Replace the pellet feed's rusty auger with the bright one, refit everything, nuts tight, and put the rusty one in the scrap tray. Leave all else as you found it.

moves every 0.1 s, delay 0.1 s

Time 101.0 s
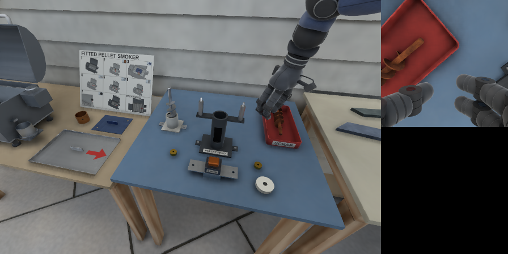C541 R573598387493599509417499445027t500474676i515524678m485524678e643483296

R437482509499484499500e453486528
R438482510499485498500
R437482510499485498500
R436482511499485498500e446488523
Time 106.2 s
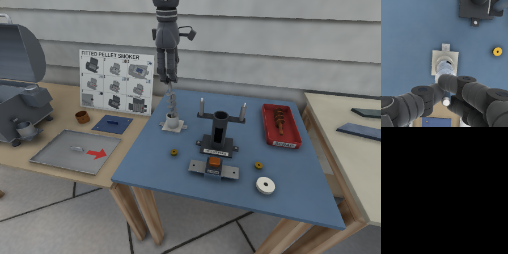C541 R486571402500600500479500402000t500489676i515501675m485513678e562466320

R519440486498500501500e506471471
R530442479498500502500e519471469
R538447474e527473467
R543453471498500501500e530475466
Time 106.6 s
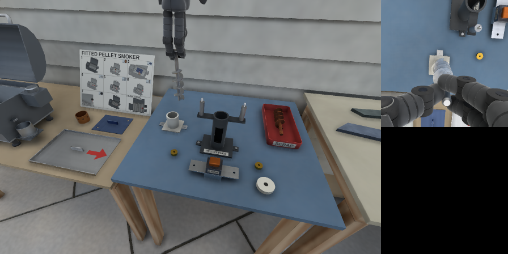C541 R496547396498600498479498402000t500489675i515501674m485513678e565453308

R545457469497500501500e531476464
R546463468497500501500e533479464
R547471467498500501500e536484465
R543488470498500501500e539492473
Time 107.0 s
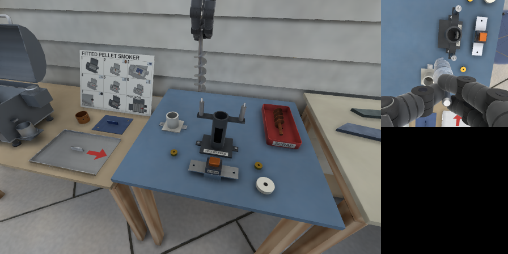C541 R515531383495600496479495402000t500489675i515501674m485513678e580443292

R536507474e539501484
R524528483497500500500t500515493e536512501
R514540490e533519511
R505536495498500500500e523517514
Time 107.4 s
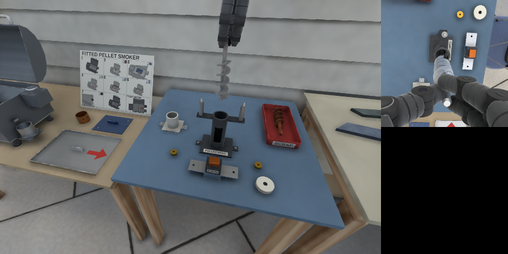C541 R528536374494600494479493403000t500489675i515501674m485513678e597443285

R501524497e514513510
R498510498e507507506
Re503503502
hold
